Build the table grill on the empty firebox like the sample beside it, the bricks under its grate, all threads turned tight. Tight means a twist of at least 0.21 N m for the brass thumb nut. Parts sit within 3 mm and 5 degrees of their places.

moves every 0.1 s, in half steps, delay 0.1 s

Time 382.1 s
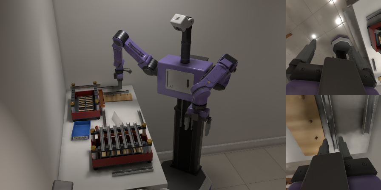C526 R449755788500600500480500598031e460636735 L565699552500600500413500549094e611638621

R498516500
R498534500500502500500
R498546500e473528518
R498546500e470534511
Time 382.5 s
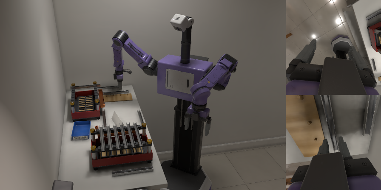C526 R448757788500600500480500598031e459637737 L565699552500600500413500549094e611638621

R500540500
R502532500
hold
R502506500
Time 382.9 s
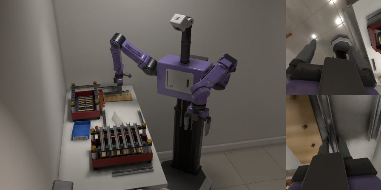C526 R448765788500600500481500598031e454642740 L564699552500600500413500549094e611638621

hold
R500500500500500500469
hold
hold
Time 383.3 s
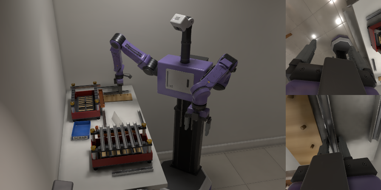C526 R448766788500600500481500598023e454642741 L565699552500600500413500549094e611638621

hold
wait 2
R500470500
R498438500
R498396500
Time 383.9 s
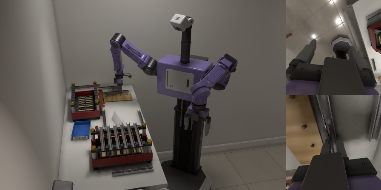C526 R448763789500600500481500598020e455642740 L565699552500600500413500549094e611638621

R500372500e545458420
R499356496e554460414
R494354491e557466417
R473366471e556472422
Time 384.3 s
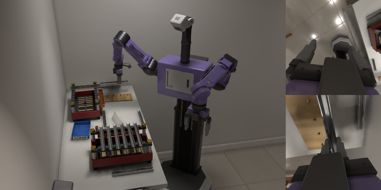C526 R448740788500600500481500598020e462634726 L565699552500600500413500549094e611638621

R450386452e550484425
R425424425e538496432
R409460408e526508443
R398488396e512514452
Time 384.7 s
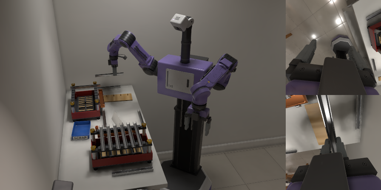C526 R439722779500600500481500598020e472631712 L565699552500600500413500549094e611638621

R394502395e502518463
R395508393e495520468
R396510395e490524474
R398510394498498502500e484526477
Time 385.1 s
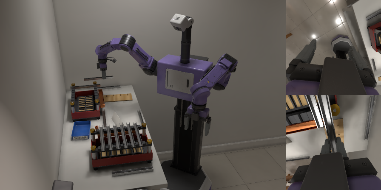C526 R420722760501600501481500598020e473634704 L565699552500600500413500549094e611638621

R401510398e479528482
R417508414e479524488
R438506436e483520496
R465502465e489510498
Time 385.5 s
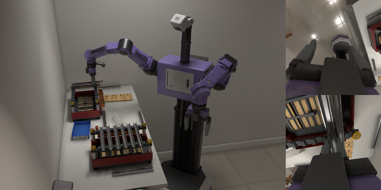C526 R403724743501600501480499598020e469639700 L565699552500600500413500549094e611638621

R486500485
R497498497
R500498500498500500500
hold
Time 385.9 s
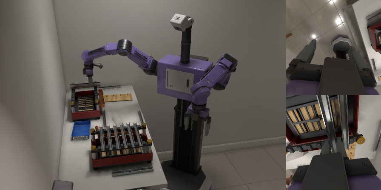C526 R400724740500600500480500598020e468640700 L565699552500600500413500549094e611638621

hold
R500500500
R502502500
R502518500
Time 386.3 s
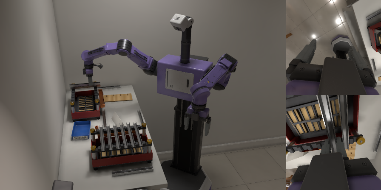C526 R400724740500600499480501598020e468640700 L565699552500600500413500549094e611638621

R502534498
R500536498
R500528500
R500522500
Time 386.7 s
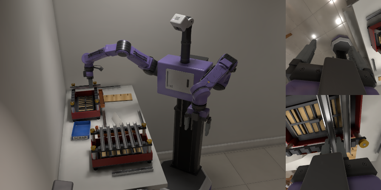C526 R400729739500600499480501598020e466642700 L565699552500600500413500549094e611638621

R502522502500500502500
R500516500
R500508500
hold
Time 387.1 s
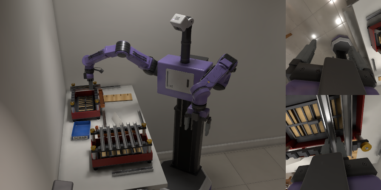C526 R400733739499600500480500598020e465643700 L565699552500600500413500549094e611638621

hold
R500504500500500500510
R500504500500500500509
hold
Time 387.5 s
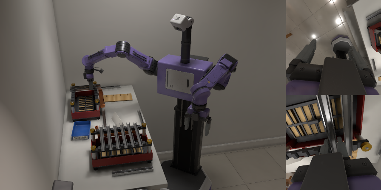C526 R400733739500600500480500598030e465643700 L565699552500600500413500549094e611638621

hold
hold
hold
R500472500e509494496
R501444504e518484498
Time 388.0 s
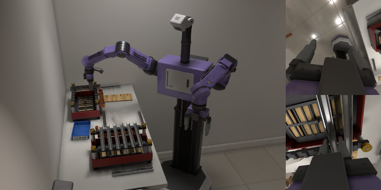C526 R400733739500600500480500598029e465643700 L565699552500600500413500549094e611638621

R509412521502500502500e530470503
R520406543504500501503e531466511
R534438576507500503500e520474514
R546486602511500502503e500490516
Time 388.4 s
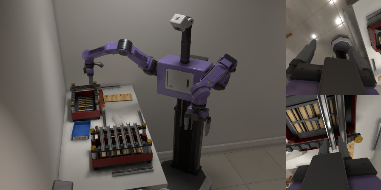C526 R401720743499600501480499598031e470639700 L565699552500600500413500549094e611638621

R552532617513500501500e482502519
R550554618513500501500e470512521
R549566616513500501500e461516527
R551566616513500501504e459520534
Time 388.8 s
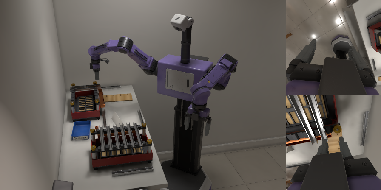C526 R410722762498600507480493598034e468638704 L565699552500600500413500549094e611638621

R551564616513500501500e456520543
R551564616513500503500e454522551
R551566616513500503500
R551568616513500503504
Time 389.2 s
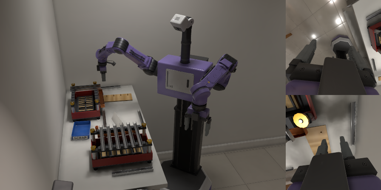C526 R419733783497599514480486597038e460641712 L565699552500600500413500549094e611638621

R550568612513500501500
R546566604513502501500e462530576
R533562574511502502500e469530561
R520556543e477526542
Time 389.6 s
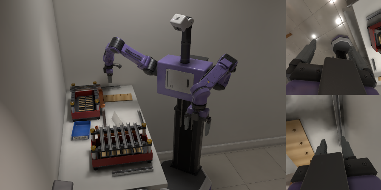C526 R428746803496598521480479596042e453645726 L565699552500600500413500549094e611638621

R506538517
hold
hold
hold
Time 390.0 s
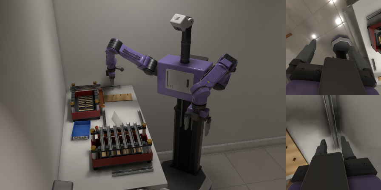C526 R430753808495597523481476595042e450648732 L565699552500600500413500549094e611638621

R500514508
R497530515500498500500
R497546515
R498548509
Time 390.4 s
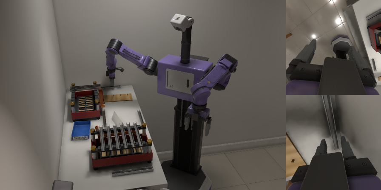C526 R430755810495597524481476595042e449650734 L565699552500600500413500549094e611638621

R498542502
R500530500
R500518498
hold
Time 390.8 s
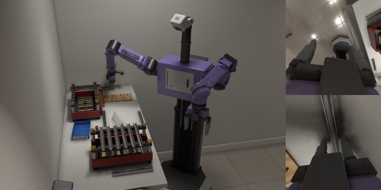C526 R430763811495597523480476595042e447653738 L565699552500600500413500549094e611638621

hold
hold
R500498500500500500460
R500498500500500500460
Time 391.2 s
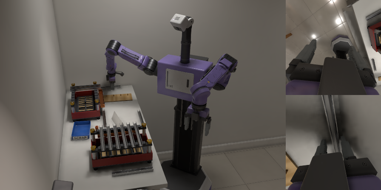C526 R430764811495597523480476595042e447653739 L565699552500600500413500549094e611638621

R502498500500500500463
R502500500
hold
hold
R500472502
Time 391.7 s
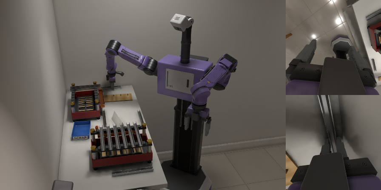C526 R430764810495597523480476595020e447653739 L565699552500600500413500549094e611638621

R500438502
R498394500e523462448
R500368498e529458440
R499352494e535456437
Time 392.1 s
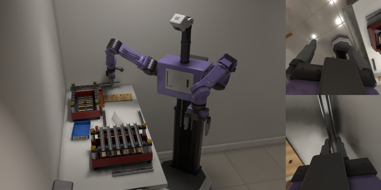C526 R430752811495597523480476595020e449649734 L564699552500600500413500549094e611638621

R497352486e540458442
R487366462496500499500e543462435
R476386432494500499500
R464422395491500498500
